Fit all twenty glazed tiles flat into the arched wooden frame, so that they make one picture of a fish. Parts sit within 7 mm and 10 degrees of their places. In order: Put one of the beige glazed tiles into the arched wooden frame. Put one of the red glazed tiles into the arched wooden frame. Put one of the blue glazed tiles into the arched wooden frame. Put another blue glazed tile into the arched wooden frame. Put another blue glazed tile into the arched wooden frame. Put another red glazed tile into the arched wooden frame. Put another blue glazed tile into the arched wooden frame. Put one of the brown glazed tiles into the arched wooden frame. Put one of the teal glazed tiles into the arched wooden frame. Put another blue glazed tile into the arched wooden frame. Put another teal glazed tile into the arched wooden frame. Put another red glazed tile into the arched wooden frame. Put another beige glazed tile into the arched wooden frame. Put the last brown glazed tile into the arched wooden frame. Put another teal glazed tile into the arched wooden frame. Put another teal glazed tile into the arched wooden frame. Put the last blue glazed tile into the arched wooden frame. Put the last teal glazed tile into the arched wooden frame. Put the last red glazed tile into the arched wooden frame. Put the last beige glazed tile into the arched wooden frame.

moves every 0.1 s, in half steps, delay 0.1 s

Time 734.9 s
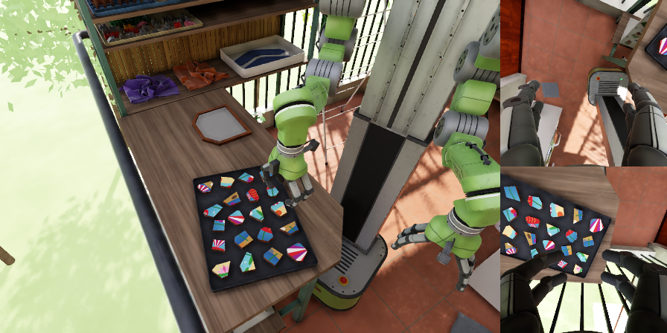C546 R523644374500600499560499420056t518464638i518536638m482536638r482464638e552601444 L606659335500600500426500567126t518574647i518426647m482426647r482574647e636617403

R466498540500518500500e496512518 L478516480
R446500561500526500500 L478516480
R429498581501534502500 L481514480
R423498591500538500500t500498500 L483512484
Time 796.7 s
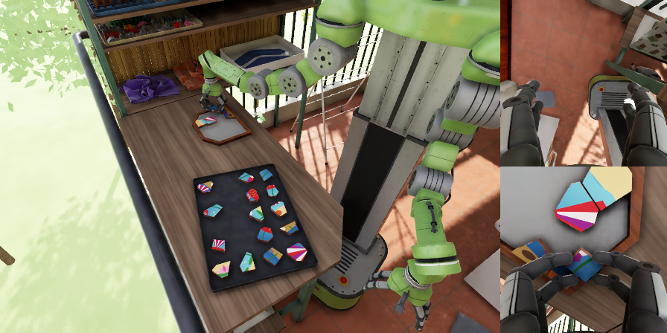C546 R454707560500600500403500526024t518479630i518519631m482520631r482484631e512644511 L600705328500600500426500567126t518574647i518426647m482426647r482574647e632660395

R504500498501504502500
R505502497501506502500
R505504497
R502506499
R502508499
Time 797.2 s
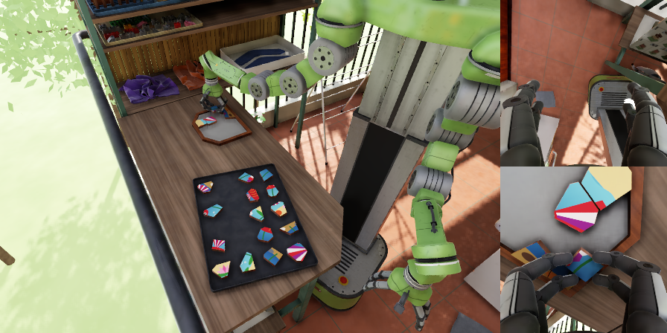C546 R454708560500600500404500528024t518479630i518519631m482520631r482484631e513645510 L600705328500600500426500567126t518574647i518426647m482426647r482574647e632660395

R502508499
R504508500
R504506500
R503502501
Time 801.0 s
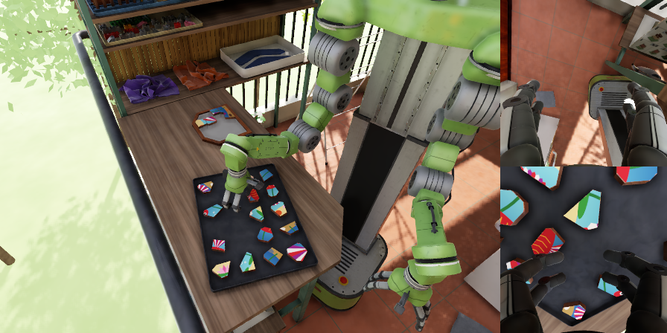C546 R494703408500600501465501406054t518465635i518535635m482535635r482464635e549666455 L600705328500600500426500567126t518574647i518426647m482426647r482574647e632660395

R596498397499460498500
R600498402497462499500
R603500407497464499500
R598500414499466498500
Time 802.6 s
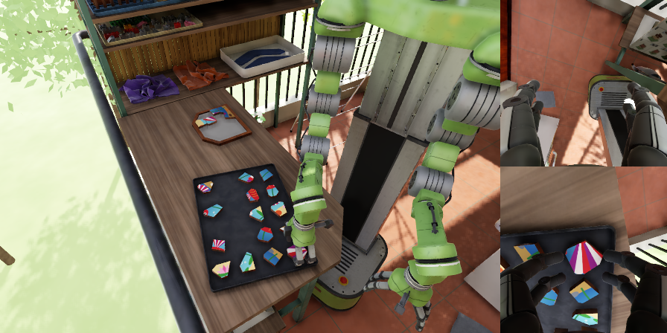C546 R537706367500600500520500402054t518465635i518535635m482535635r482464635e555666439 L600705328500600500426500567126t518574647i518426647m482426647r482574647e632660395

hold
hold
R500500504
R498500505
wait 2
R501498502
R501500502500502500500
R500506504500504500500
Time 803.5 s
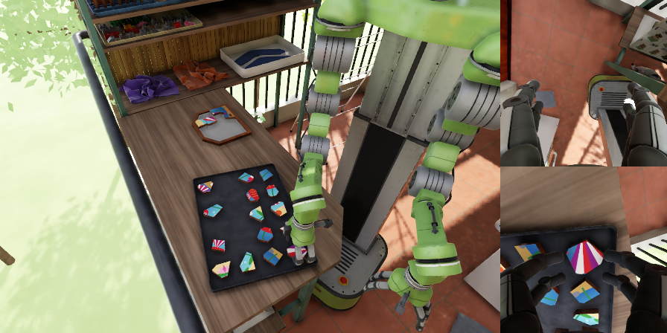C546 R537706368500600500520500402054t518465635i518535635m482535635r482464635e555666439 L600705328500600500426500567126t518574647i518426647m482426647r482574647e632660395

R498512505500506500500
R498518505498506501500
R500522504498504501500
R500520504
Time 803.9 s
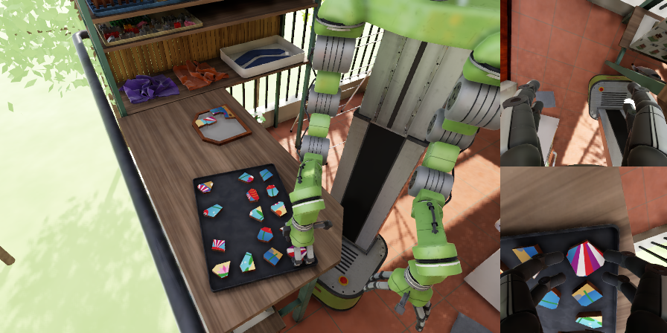C546 R537709368500600500516500401054t518465635i518535635m482535635r482464635e555668441 L600705328500600500426500567126t518574647i518426647m482426647r482574647e632660395

R501514502t500501498i500497496m500497496r500503496
Rt500505496i500495496m500495496r500505496
Ri500500501m500495496r500505496
R499500503m500496499r500504499
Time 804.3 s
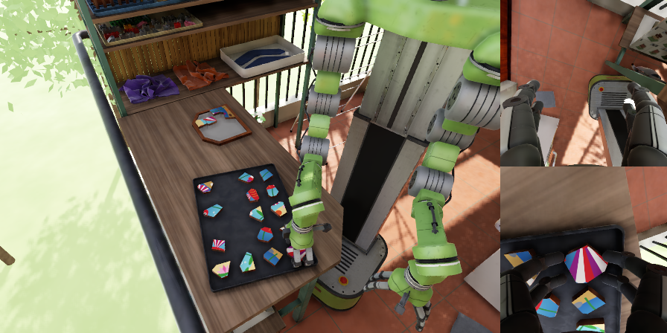C546 R537712368500600500516500401049t518467633i518533632m482532632r482467632e556668441 L600705328500600500426500567126t518574647i518426647m482426647r482574647e632660395

Rm500496499r500504499
Rt500496503m500499500r500505500
Rr500505500
Rr500505500
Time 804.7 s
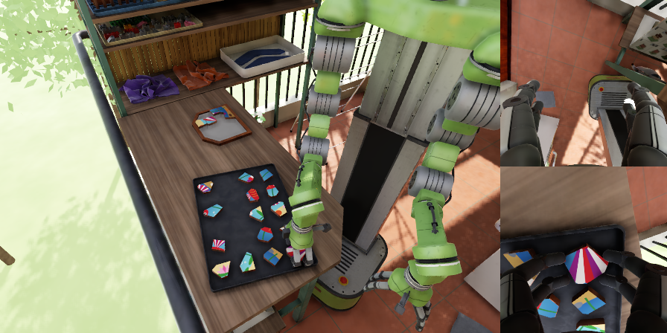C546 R537712368500600500516500401051t518467633i518535635m482530631r482473631e556668441 L600705328500600500426500567126t518574647i518426647m482426647r482574647e632660395

Rr500505500
R501498502r500505500
Rt500504497i500496499m500496498r500503498
Rt500508496i500490497m500490496r500507496
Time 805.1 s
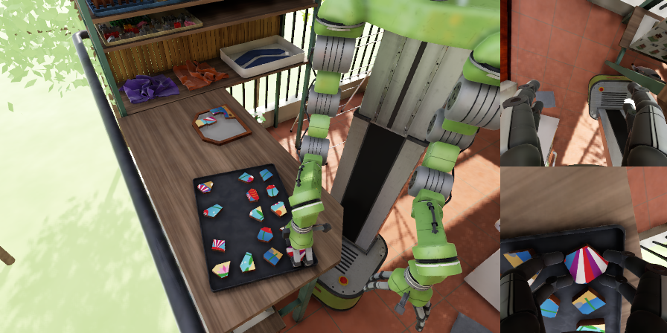C546 R537712369500600500516500401053t518466634i518535635m482530631r482477631e556668441 L600705328500600500426500567126t518574647i518426647m482426647r482574647e632660395

Rt500511495i500484495m500486494r500512493
Rm500486495r500513494
hold
hold
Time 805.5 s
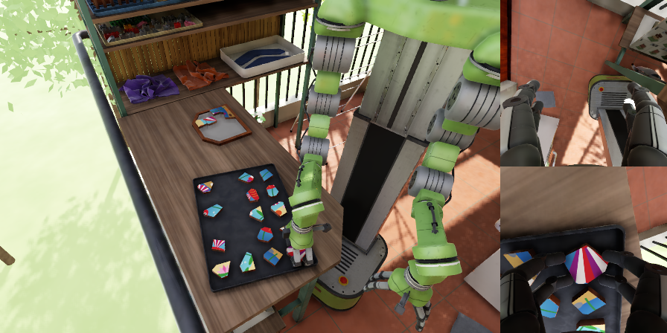C546 R537712368500600500516500401049t518469632i518533634m482529630r482477630e556668441 L600705328500600500426500567126t518574647i518426647m482426647r482574647e632660395

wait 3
R501488502
R499478503500502500500
R495472507
R485470514500506500500
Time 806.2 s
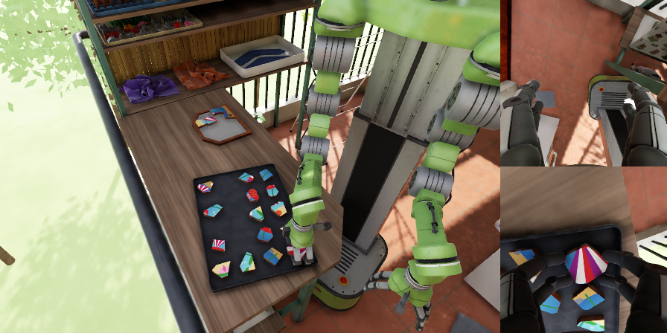C546 R537709369500600500515500401049t518469632i518533634m482529630r482477630e556668441 L600705328500600500426500567126t518574647i518426647m482426647r482574647e632660395

R464472534500512500500
R440476553500520500500
R415486575500528500500
R400492586501534502500
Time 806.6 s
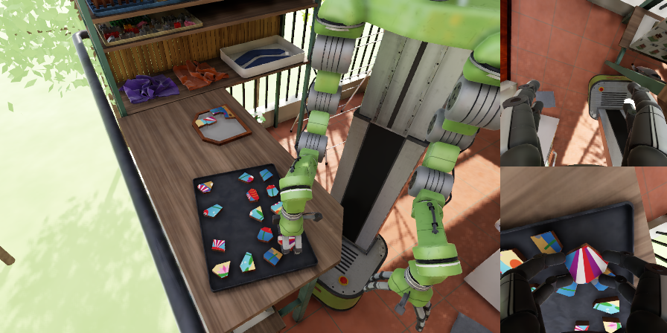C546 R525704378500600499502499400049t518469632i518533634m482529630r482477630e553667446 L600705328500600500426500567126t518574647i518426647m482426647r482574647e632660395

R395498594503536501500
R397498597503538501500
R399500601501538502500
R403500605501536502500
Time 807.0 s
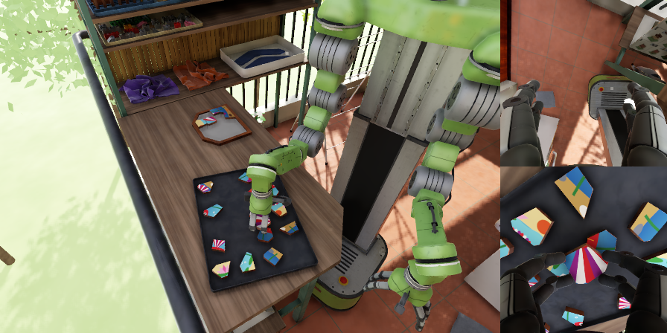C546 R506704395500600500479500402049t518469632i518533634m482529630r482477630e551667452 L600705328500600500426500567126t518574647i518426647m482426647r482574647e632660395

R409500609501536502500
R414498613503536501500
R418500618503538501500
R425500621501538502500
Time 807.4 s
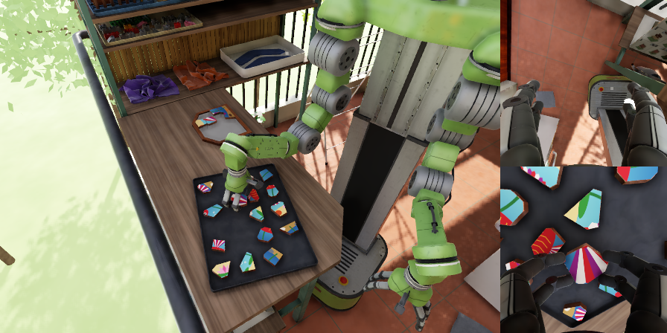C546 R488704417500600500456500410049t518469632i518533634m482529630r482477630e548667457 L600705328500600500426500567126t518574647i518426647m482426647r482574647e632660395

R431500625501536502500
R437498628501536502500
R444498632503536501500
R452498634503536501500
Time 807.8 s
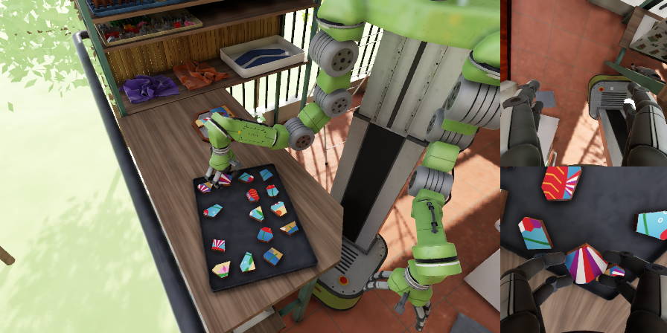C546 R473704442500600499434499425048t518469632i518533634m482529630r482477630e544667462 L600705328500600500426500567126t518574647i518426647m482426647r482574647e632660395

R457500636503538501500
R462500638501538502500
R470498641501536502500
R478498641502536499500
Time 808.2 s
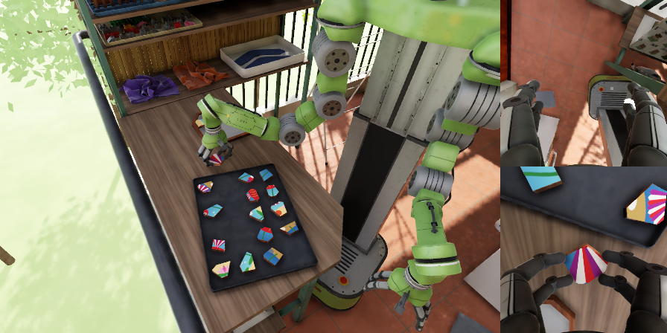C546 R464704469500600499417499445048t518469632i518533634m482529630r482477630e538666468 L600705328500600500426500567126t518574647i518426647m482426647r482574647e632660395

R482498641502536499500
R487498641503538501500
R492498643503538501500
R496498643503536501500
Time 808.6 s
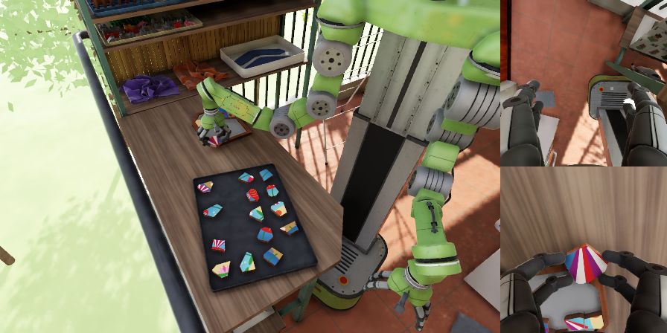C546 R460704502500600499404500471048t518469632i518533634m482529630r482477630e530664479 L600705328500600500426500567126t518574647i518426647m482426647r482574647e632660395

R503498642503536501500
R505498639503536501500
R508498631501534502500
R508500622501530502500
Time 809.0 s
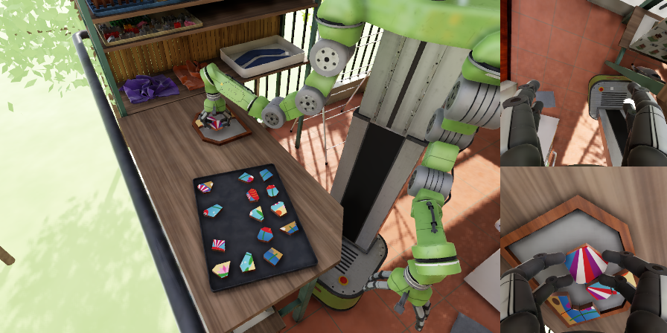C546 R460704526500600499400500493048t518469632i518533634m482529630r482477630e526662488 L600705328500600500426500567126t518574647i518426647m482426647r482574647e632660395

R508504604503526501500
R506506582503522501500
R505508558503516501500
R502506539501510502500
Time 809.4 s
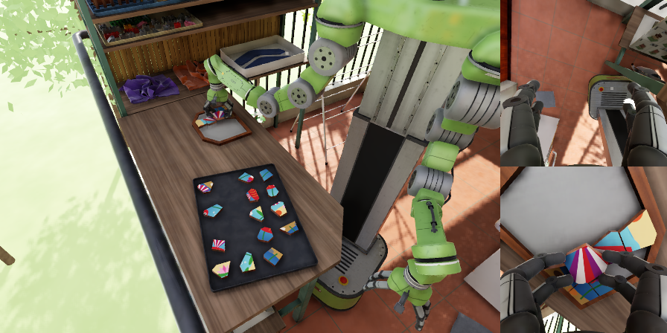C546 R461706547500600500401500511048t518469632i518533634m482529630r482477630e521657501 L600705328500600500426500567126t518574647i518426647m482426647r482574647e632660395

R502504521500506500500
R501502511
Re503482496
R503498501503500501500
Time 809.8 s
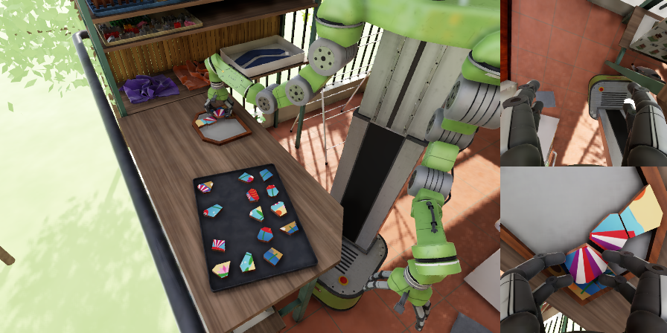C546 R461707550500600499401500514048t518469632i518533634m482529630r482477630e520655503 L600705328500600500426500567126t518574647i518426647m482426647r482574647e632660395

hold
hold
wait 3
R503498496
hold
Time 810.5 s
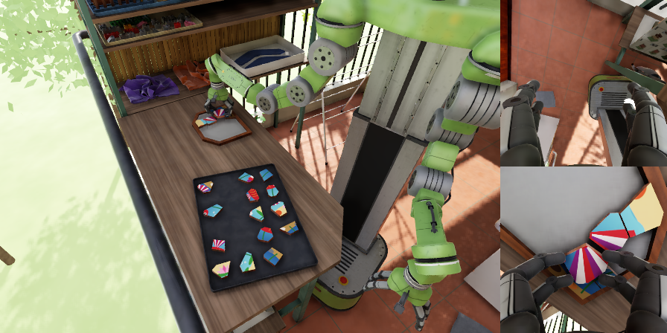C546 R461707550500600500401500514048t518469632i518533634m482529630r482477630e521655502 L600705328500600500426500567126t518574647i518426647m482426647r482574647e632660395

hold
hold
hold
R501498497
R498500496
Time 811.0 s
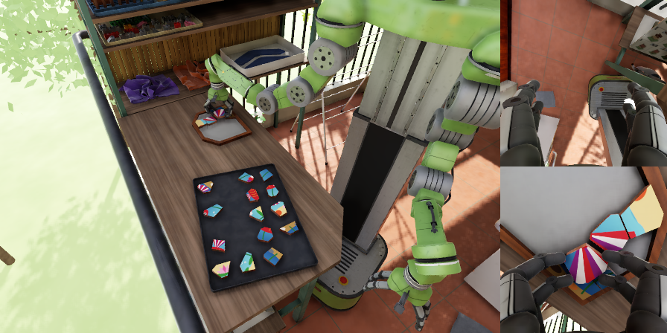C546 R461707550500600500401500514048t518469632i518533634m482529630r482477630e521656502 L600705328500600500426500567126t518574647i518426647m482426647r482574647e632660395

R498502496500502500500
R499502498
R502504499
R502506499
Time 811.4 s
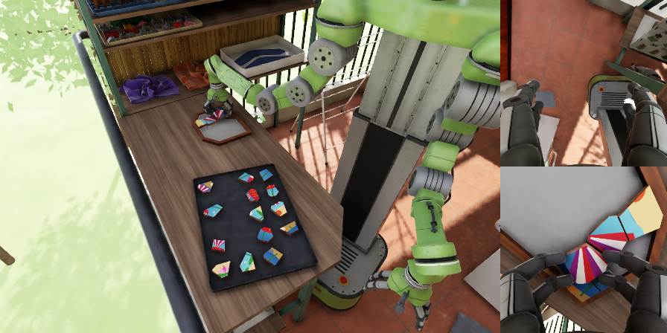C546 R461708549500600500401500515048t518469632i518533634m482529630r482477630e521656502 L600705328500600500426500567126t518574647i518426647m482426647r482574647e632660395

R502508499
R502506499
R501504502
hold
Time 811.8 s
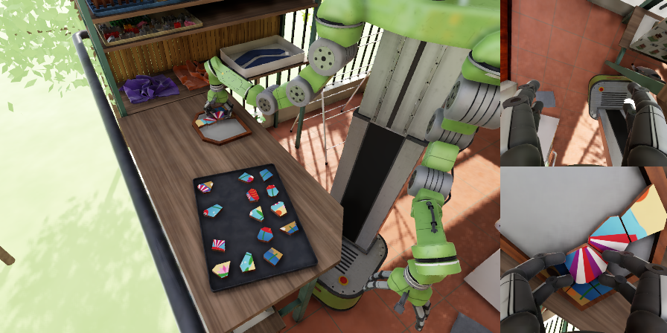C546 R461709549500600500401500515048t518469632i518533634m482529630r482477630e521656502 L600705328500600500426500567126t518574647i518426647m482426647r482574647e632660395

R501500502
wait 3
Rt500504499i500493499m500493498r500506498
Rt500501500i500500501m500499500r500501500
Rt500499501i500501502m500501500r500499500
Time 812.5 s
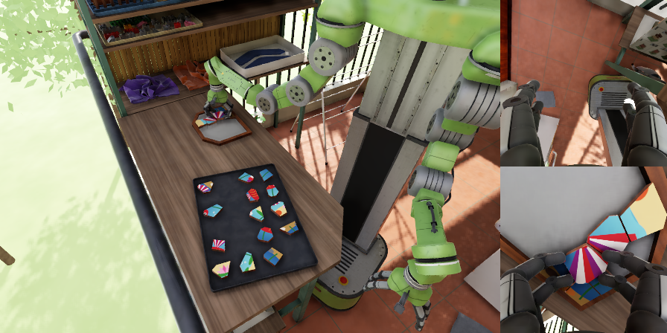C546 R460710550500600500401500515049t518468632i518533634m482529630r482476631e520656502 L600705328500600500426500567126t518574647i518426647m482426647r482574647e632660395

R503498501t500498503i500502503m500502500r500498500
R503496501i500503505m500503501r500498500
Rt500497504i500504506m500504502r500497500
R502498499t500499502i500506506m500503502r500497500
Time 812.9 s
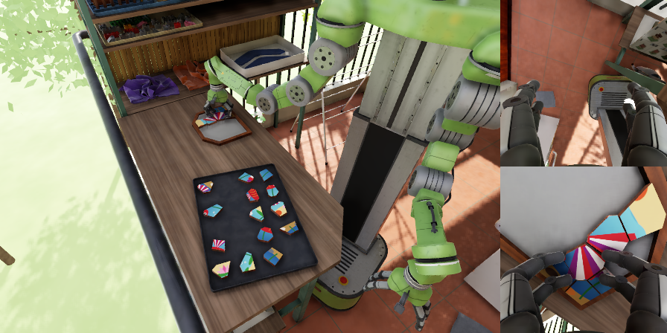C546 R461709550500600500401500515051t518466635i518533637m482531631r482474631e520656502 L600705328500600500426500567126t518574647i518426647m482426647r482574647e632660395

R502500499t500500499i500507505
R502496499499500498500i500508505
R502492499t500501499i500509504
R501488493499496498500i500508502
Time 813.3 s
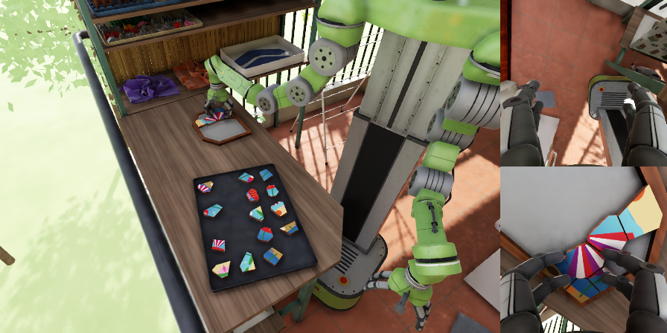C546 R461708550499600500401499514053t518466635i518535641m482533632r482472631e520655502 L600705328500600500426500567126t518574647i518426647m482426647r482574647e632660395

R502486481500490500500t500501499i500503497m500499498r500496500
R505484453500472500500t500502496i500497494
R508486422500454500500i500495494
R508490393500436500500i500495494
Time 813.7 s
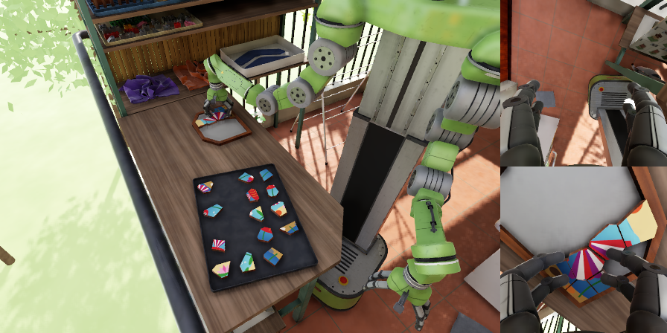C546 R461705544500600500400500501054t518468632i518538639m482532631r482469631e523658497 L600705328500600500426500567126t518574647i518426647m482426647r482574647e632660395

R508494375500426500500i500495493
R509498368500420500500t500499502i500498500m500498499r500502499
R508500366499418498500t500503501i500495501m500494498r500506498
R510500365499416498500t501500500i500499497m500501500r500499500
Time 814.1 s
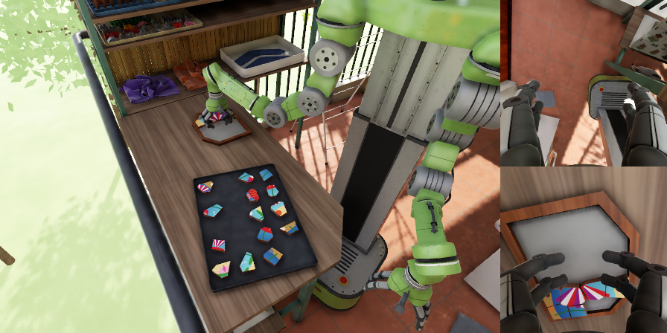C546 R463704518499600500413500451050t518468632i518534634m482531630r482469631e530663483 L600705328500600500426500567126t518574647i518426647m482426647r482574647e632660395

R512498364497416499500t500500499i500499496m500502501r500498501
R513498363497418499500
R514498365498418501500i500501499
R517498366498418501500
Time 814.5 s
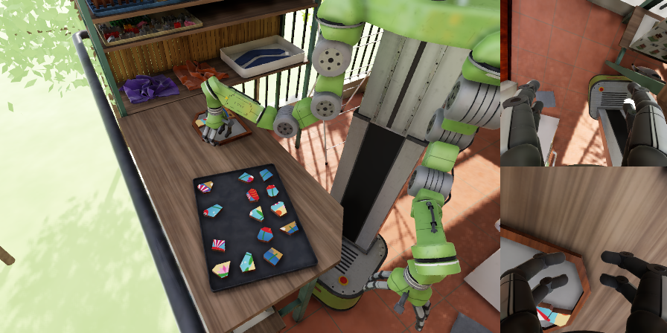C546 R465704491500600500454500411047t518468631i518532631m482532631r482469631e538664473 L600705328500600500426500567126t518574647i518426647m482426647r482574647e632660395

R522498366497418499500
R525500368499418498500
R530500368498418501500
R532498369498418501500
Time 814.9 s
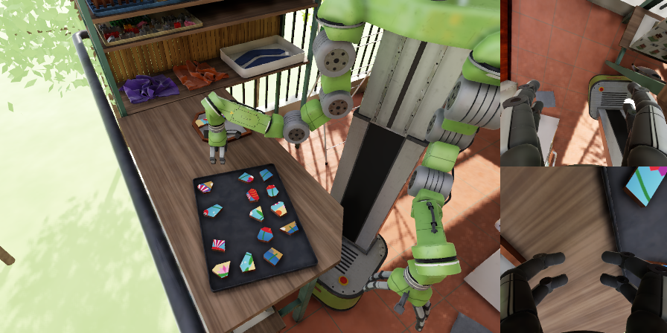C546 R470704464500600501511501401048t518468631i518532631m482532631r482468631e544664467 L600705328500600500426500567126t518574647i518426647m482426647r482574647e632660395

R537498369497418499500
R540498372497418499500
R546500374497418499500
R550498374498418501500
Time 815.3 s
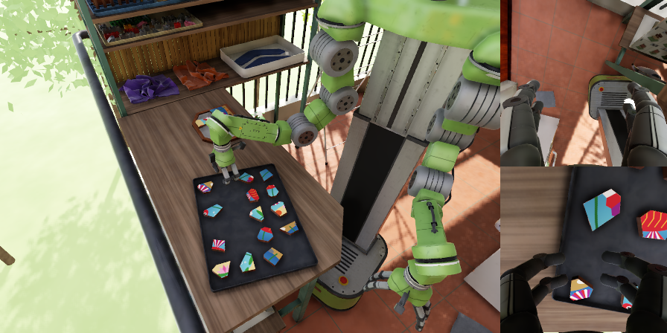C546 R478704437500600500564500423048t518468631i518532631m482532631r482468631e547663462 L600705328500600500426500567126t518574647i518426647m482426647r482574647e632660395

R556500375497418499500
R559498378497416499500
R560498380497418499500
R565498380498418501500
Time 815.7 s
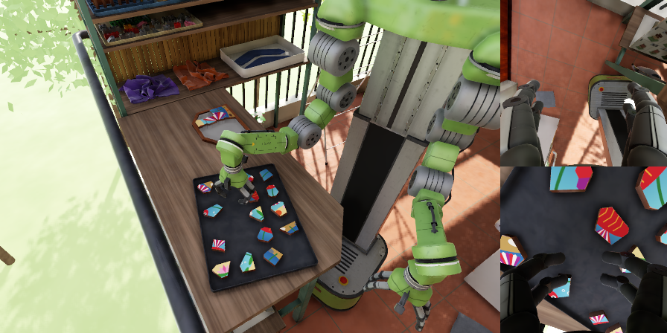C546 R488704415500600500593500464048t518468631i518532631m482532631r482468631e548662458 L600705328500600500426500567126t518574647i518426647m482426647r482574647e632660395

R567498381498418501500
R569498384497418499500
R568498387499420498500
R565500393497424499500
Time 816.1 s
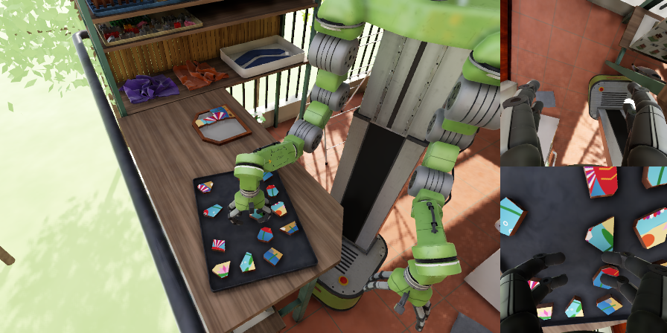C546 R503704389500600500596500528048t518468631i518532631m482532631r482468631e548659447 L600705328500600500426500567126t518574647i518426647m482426647r482574647e632660395

R558502403497430499500
R550506418497442499500
R540506433497452499500
R529508452497466499500
